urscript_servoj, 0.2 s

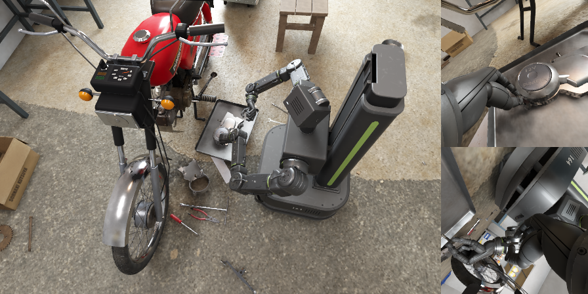R joints 13 70 -49 88 -19 78 -31, 363 -252 179, 53 84 -7, -84 54 0, 8, tips 15 25 91, 15 54 91, 6 36 62, -8 33 56, -18 33 50. L joints 44 0 -84 81 7 -72 91, 455 -148 73, 1 -22 -98, -100 -1 0, 0, tips 13 -30 105, 13 -47 106, 5 -37 57, -8 -35 50, -18 -34 45. Torso joints 37. Base. Camera 175 650 1551, 18 -44 -88, -97 -24 -7
servoj([0.2236, 1.2179, -0.8541, 1.5404, -0.3340, 1.3701, -0.5446]) # right
rq_move(230) # right
set_thumb([0.015, 0.025, 0.091]) # right
set_index([0.015, 0.054, 0.091]) # right
set_middle([0.006, 0.036, 0.062]) # right
set_ring([-0.008, 0.033, 0.056]) # right
set_little([-0.018, 0.033, 0.050]) # right
servoj([0.7654, 0.0083, -1.4742, 1.4194, 0.1215, -1.2500, 1.5951]) # left
rq_move(255) # left
set_thumb([0.013, -0.030, 0.105]) # left
set_index([0.013, -0.047, 0.106]) # left
set_middle([0.005, -0.037, 0.057]) # left
set_ring([-0.008, -0.035, 0.050]) # left
set_little([-0.018, -0.034, 0.045]) # left
set_torso([0.037])
set_base([0.000, 0.000, 0.0000])

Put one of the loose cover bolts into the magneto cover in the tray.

set_little([-0.018, 0.033, 0.049]) # right
servoj([0.7649, 0.0029, -1.4746, 1.4109, 0.1204, -1.2460, 1.5951]) # left
set_thumb([0.013, -0.037, 0.103]) # left
set_index([0.014, -0.041, 0.104]) # left
set_little([-0.017, -0.034, 0.045]) # left
set_base([0.000, 0.000, -0.0003])
